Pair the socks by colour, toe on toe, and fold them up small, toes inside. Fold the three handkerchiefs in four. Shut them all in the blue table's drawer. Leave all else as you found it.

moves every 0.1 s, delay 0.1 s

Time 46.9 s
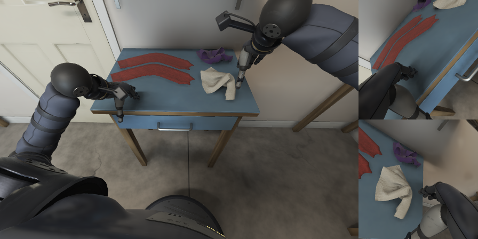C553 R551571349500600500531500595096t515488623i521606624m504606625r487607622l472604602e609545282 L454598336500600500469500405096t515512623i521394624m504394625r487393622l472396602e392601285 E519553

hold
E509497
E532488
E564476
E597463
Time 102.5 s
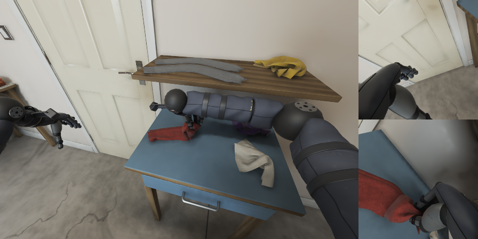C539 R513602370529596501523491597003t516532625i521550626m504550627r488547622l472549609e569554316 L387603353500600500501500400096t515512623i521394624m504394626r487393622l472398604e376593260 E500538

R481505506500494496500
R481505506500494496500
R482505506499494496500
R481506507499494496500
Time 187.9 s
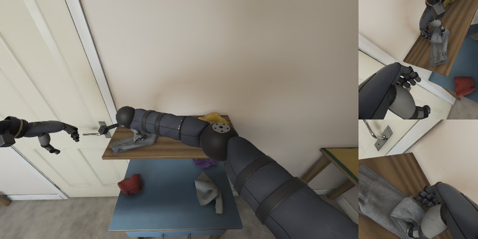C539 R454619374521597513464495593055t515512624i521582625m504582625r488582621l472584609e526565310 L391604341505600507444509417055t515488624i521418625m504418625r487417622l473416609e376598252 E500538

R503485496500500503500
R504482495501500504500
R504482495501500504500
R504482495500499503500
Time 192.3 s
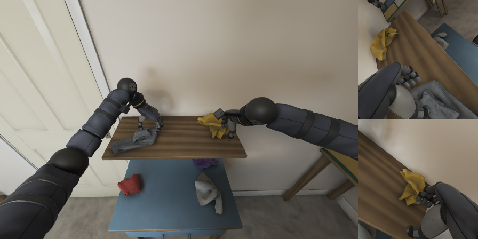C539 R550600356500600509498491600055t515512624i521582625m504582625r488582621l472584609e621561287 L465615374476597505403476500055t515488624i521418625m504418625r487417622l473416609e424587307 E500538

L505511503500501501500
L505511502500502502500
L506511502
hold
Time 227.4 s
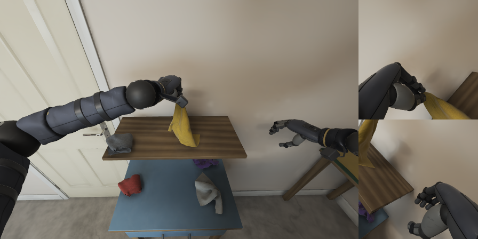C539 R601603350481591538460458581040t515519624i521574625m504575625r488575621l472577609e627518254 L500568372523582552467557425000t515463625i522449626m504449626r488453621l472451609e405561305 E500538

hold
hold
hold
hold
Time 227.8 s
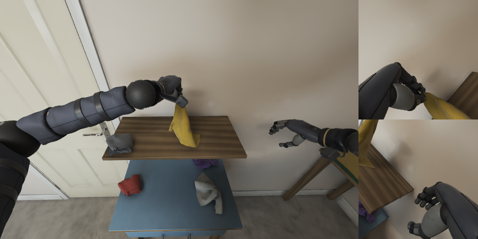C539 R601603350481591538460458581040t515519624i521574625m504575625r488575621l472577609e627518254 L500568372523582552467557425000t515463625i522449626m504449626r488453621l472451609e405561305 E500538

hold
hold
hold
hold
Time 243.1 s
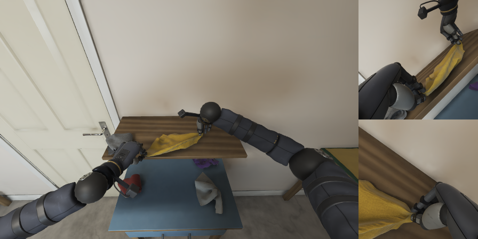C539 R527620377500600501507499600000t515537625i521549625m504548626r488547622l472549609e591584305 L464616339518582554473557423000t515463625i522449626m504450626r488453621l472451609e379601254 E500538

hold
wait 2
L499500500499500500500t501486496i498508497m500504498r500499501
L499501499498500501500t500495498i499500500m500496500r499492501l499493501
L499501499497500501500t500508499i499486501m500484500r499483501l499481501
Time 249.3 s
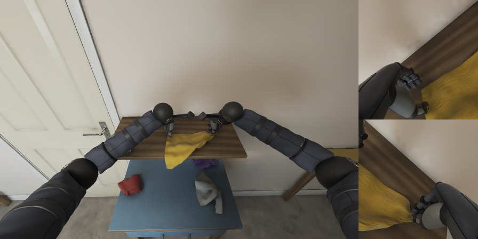C539 R542620377500600501489499599000t515537625i521549625m504548626r488547622l472549609e603583298 L490623378499600502502502400039t515480624i521426626m504426626r488425621l472423609e429596304 E500538

L500510500
L500510499e498501499
L500509499
L499505500
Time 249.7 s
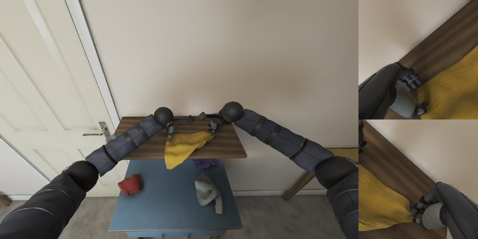C539 R542620377500600501489499599000t515537625i521549625m504548626r488547622l472549609e604583298 L490627378499600502502502400039t515480624i521426626m504426626r488425621l472423609e428597303 E500538

L500502500
hold
hold
Lt500496501i500506500m500505500r500505500l500506500
hold
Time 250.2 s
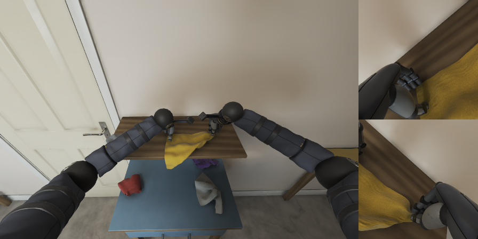C539 R542620377500600501489499599000t515537625i521549625m504548626r488547622l472549609e603583298 L490627378499600502502502400038t515480624i521427626m504427626r488426621l472424609e428597303 E500538

Lt500495500i500506500m500506500r500505500l500505500
Lt500493500i500506500m500506500r500505500l500505500
Lt500493500i500506500m500506500l500505500
Li500507500m500506500r500505500l500505500
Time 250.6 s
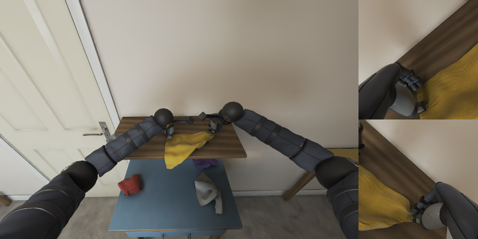C538 R542620377500600501489499599000t515537625i521549625m504548626r488547622l472549609e603583298 L490627378499600502502502400025t514476625i521435626m504435626r488433621l472432609e428597304 E500538

Lt501492499i500507499m500506499r500505500l500505500
Lt501492499i500507499m500506499l500505500
Lt500492499i500506500m500505500r500505500l500505500
Lm500504500r500505500l500505500
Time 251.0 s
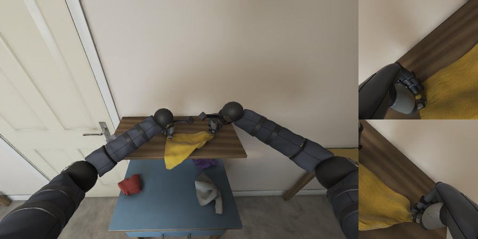C538 R542620377500600501489499599000t515537625i521549625m504548626r488547622l472549609e604583298 L490627378499600502502502400011t515469625i521444625m504442625r488438621l472438609e428597304 E500538

Lt500494500i500505500m500504500r500505500l500505500
Lt500495500i500506500m500505500r500505500l501505500
Lt500494500i500506499m500505500r500505500l501505500
Lt501493499i500507498m500505500r500505500l500505500
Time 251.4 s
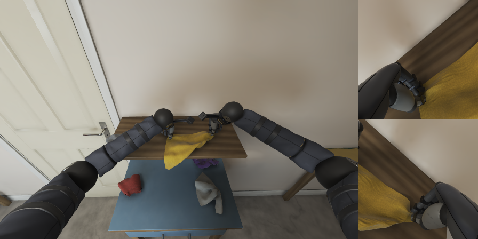C538 R542620377500600501489499599000t515537625i521549625m504548626r488547622l472549609e603583298 L490627378500600502502502400002t514465625i521448626m504448625r488445622l473444609e428597304 E500538

Lt501492499m500505500r500505500l500505500
Lt501495498i499502499m500501499r500507500l500505500
Lt501489497i499504498m501502498r500505500
Lt501485496i499507498m501504498
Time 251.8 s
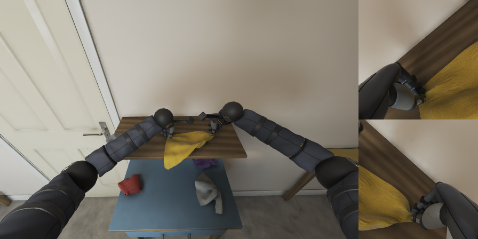C538 R542620377500600501489499599000t515537625i521549625m504548626r488547622l472549609e603583298 L490627378499600502502502400000t515464625i521450625m504449625r488452622l472450609e428597304 E500538

Lt501484495i499508497
hold
hold
hold
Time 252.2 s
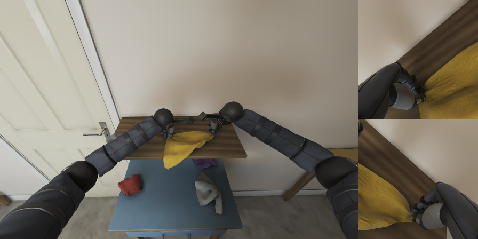C538 R542620377500600501489499599000t515537625i521549625m504548626r488547622l472549609e603583298 L490627378499600502502502400000t515463625i521450626m504449626r488453622l472451609e428597304 E500538

hold
hold
hold
hold
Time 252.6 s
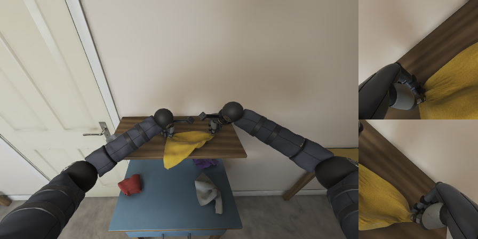C538 R542620377500600501489499599000t515537625i521549625m504548626r488547622l472549609e603583298 L490627378499600502502502400000t515463625i521450626m504449626r488453622l472451609e428597304 E500538

hold
hold
R500498501500498500500 L499500500500502500500
R500496501500497500500 L499497500500504500500
R500495501500496500500 L498495500500505500500
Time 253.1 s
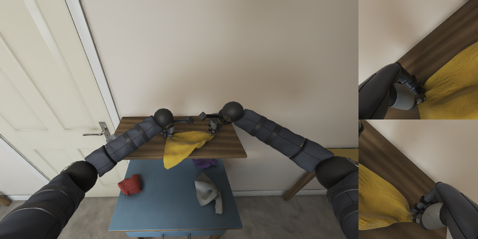C539 R541619377500600501487499599000t515537625i521549625m504548626r488547622l472549609e604583298 L490627378499600502500502400000t515463625i521449626m504449626r488453622l472451609e427597303 E500538

R500496500500495500500 L498494499500505500500
R500496499500495500500 L498493499500504500500
R499495499500496500500 L499492499500504500500
R497496499501496501500 L497490498500506500500
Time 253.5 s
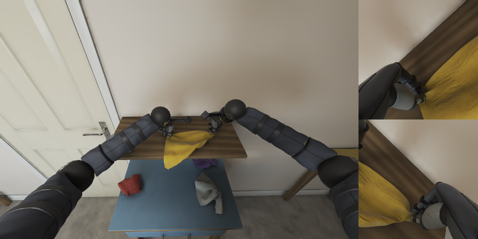C539 R542618377500600501480499598000t514537625i521549625m504548626r488547622l472549609e605582298 L489624377500600502493502400000t515463625i521449626m504449626r488453622l472451609e425596303 E500538

R495497498501497501500 L495488496501507500500
R494497497501497500500 L494487495502507500500
R493496497502497500500 L494487495501507499500
R493496497502497500500 L493487495501507499500
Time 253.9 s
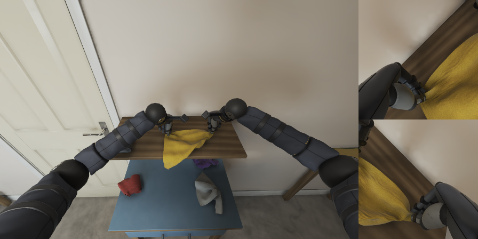C539 R539616377499600503476497597000t514537625i521549625m504548626r488547622l472549609e605582297 L487619376500600504483504402000t515463625i521449626m504449626r488453622l472451609e421595302 E500538

R494497498501497501500 L494488496501506500500
L497493498501504500500
R499500500
L500500500
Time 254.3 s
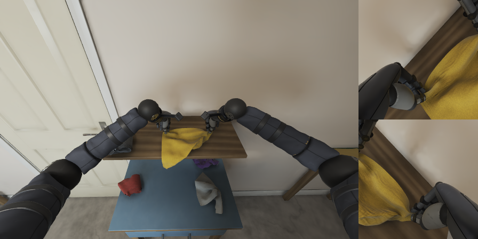C539 R537615376498600505473495596000t514537625i521549625m504548626r488547622l472549609e605582298 L485615375501600505475505403000t515463625i521449626m504449626r488453622l472451609e418594302 E500538

hold
hold
R497491494 L496492494
R494483490 L493483489
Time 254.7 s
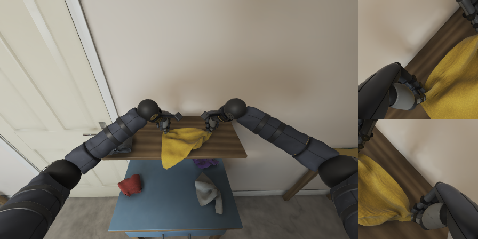C539 R537614375498600504472495596000t514537625i521549625m504548626r488547622l472549609e605581297 L485614374501600505475505403000t515463625i521449626m504449626r488453622l472451609e417593302 E500538

R492479488 L491479488
R492479487 L491479488
R493479488 L491479488
R494479489 L492480488
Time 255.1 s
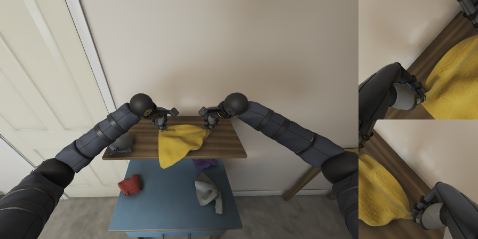C539 R534605370498600505473495596000t514537625i521549625m504548626r488547622l472549609e605578299 L481605369501600505475505403000t515463625i521449626m504449626r488453622l472451609e413591301 E500538

R494480489 L492480489
R493481488 L492481488
R493488484 L493488484
R494495481 L494495481
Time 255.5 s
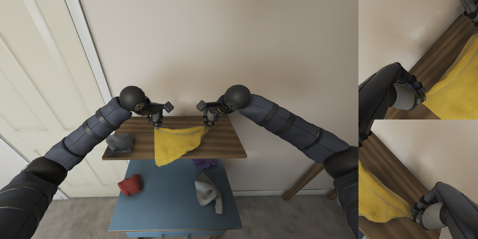C539 R530597363498600505473495596000t514537625i521549625m504548626r488547622l472549609e605575299 L477597362501600505476505403000t515463625i521449626m504449626r488453622l472451609e409588301 E500538

R496498479 L494498479e488499494
R496498479 L495497479
R495498479 L495498479
R495498479 L495498479
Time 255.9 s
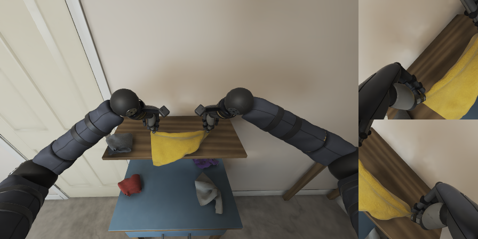C539 R529596355498600505473495596000t514537625i521549625m504548626r488547622l472549609e607575298 L475596354501600506475506403000t515463625i521449626m504449626r488453622l472451609e404589298 E500538

R495498479 L494498479
R495498479e500503499 L494498479
R495498479 L494498479
R495498479 L495498479
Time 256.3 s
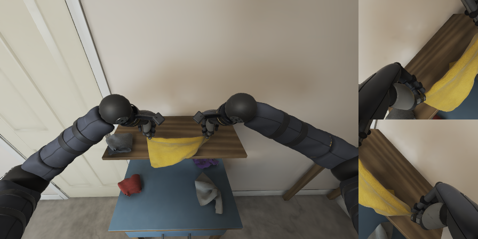C539 R527595345498600505473495596000t514537625i521549625m504548626r488547622l472549609e608575297 L473595343501600506475506403000t515463625i521449626m504449626r488453622l472451609e401589295 E500538

R495498479 L495498479
R495498480 L495498480
R497499488 L497499488
L499500496
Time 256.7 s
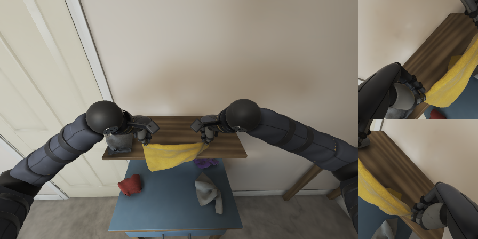C538 R525595338498600505473495596000t514537625i521549625m504548626r488547622l472549609e608575298 L471595337501600505476506403000t515463625i521449626m504449626r488453622l472451609e398590292 E500538

hold
hold
hold
R500499499
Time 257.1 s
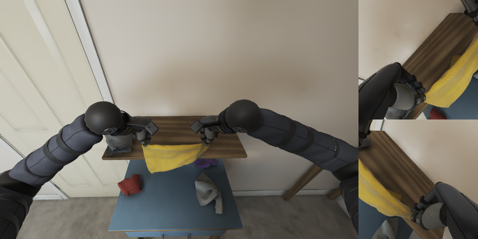C539 R525595338498600504473495596000t514537625i521549625m504548626r488547622l472549609e608575297 L471595337501600505475505403000t515463625i521449626m504449626r488453622l472451609e398590292 E500538

hold
R500499499
hold
hold
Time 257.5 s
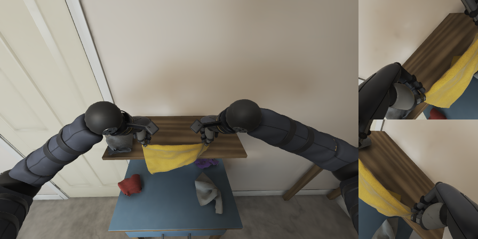C539 R525595338498600504473495596000t514537625i521549625m504548626r488547622l472549609e608575297 L471595337501600505475505403000t515463625i521449626m504449626r488453622l472451609e398590292 E500538

hold
hold
hold
hold
hold
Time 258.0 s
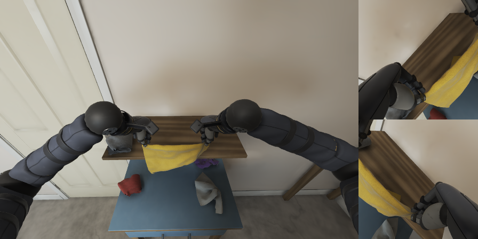C539 R525595338498600504473495596000t514537625i521549625m504548626r488547622l472549609e608575297 L471595337501600505475505403000t515463625i521449626m504449626r488453622l472451609e398590292 E500538

hold
R500490497504500501500 L499490497503500499500
R501479494507500502500 L499479494507500498500
R501475493509500502500 L499475493509500498500
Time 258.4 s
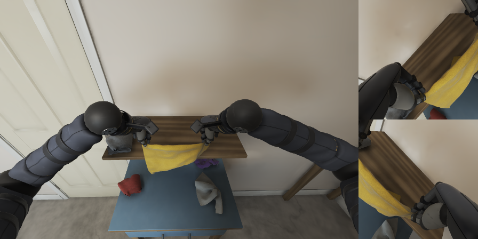C539 R525592337497600508473491596000t514537625i521549625m504548626r488547622l472549609e609573297 L471592336502600508476508403000t515463625i521449626m504449626r488453622l472451609e397588292 E500538

R501475493509500502500 L500476493509500498500
R501476493508500502500 L500476494508500498500
R501477495508500502500 L499476495508500498500
R501477495508500502500 L499477495508500498500
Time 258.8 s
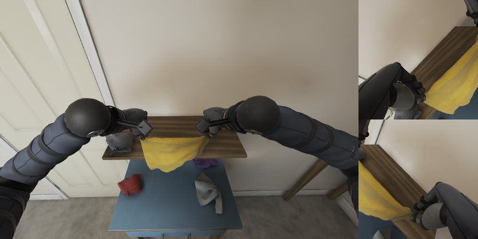C538 R525581335494598521473478594000t514537625i521549625m504548626r488547622l472549609e610570297 L471581334505598521476522405000t515463625i521449626m504449626r488453622l472451609e396585294 E500538

R501476494508500502500 L499477494508500498500
R501476494508500503500 L499476493509500498500
R500478494508500503500 L499478494508500498500
R500486496505500501500 L500486497505500499500
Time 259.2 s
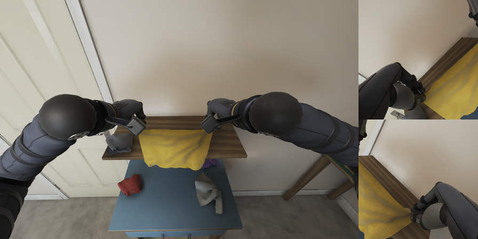C539 R526569333490593534475464590000t514537625i521549625m504548626r488547622l472549609e611566296 L470570332508593535477536410000t515462625i521449626m504449626r488453622l472451609e396582295 E500538

L500496499
hold
hold
hold
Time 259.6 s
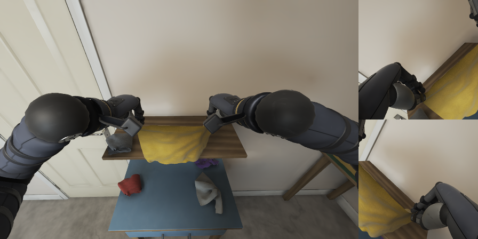C539 R526568333490593536475463589000t514537625i521549625m504548626r488547622l472549609e611565296 L470569332508593537477537410000t515462625i521449626m504449626r488453622l472451609e396581295 E500538

hold
hold
R500501500
hold
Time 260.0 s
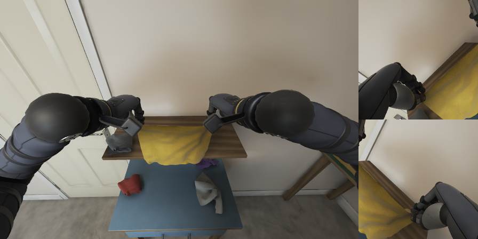C539 R526568333490593536475463589000t514537625i521549625m504548626r488547622l472549609e611565297 L470569332508593536477537410000t515462625i521449626m504449626r488453622l472451609e396581295 E500538

hold
hold
hold
hold
